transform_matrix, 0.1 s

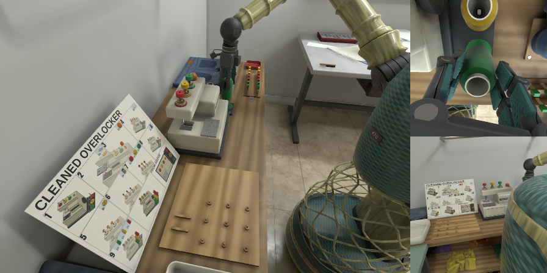R 692 -352 130, -1 0 -100, -41 -91 0, 48. Base. Camera 750 582 617, 4 -75 -66, -100 -5 0
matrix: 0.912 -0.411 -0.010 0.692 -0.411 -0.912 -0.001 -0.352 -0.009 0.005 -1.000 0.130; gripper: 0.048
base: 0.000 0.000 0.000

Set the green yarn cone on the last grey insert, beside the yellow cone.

matrix: 0.912 -0.410 -0.009 0.692 -0.410 -0.912 0.001 -0.352 -0.008 0.003 -1.000 0.109; gripper: 0.043
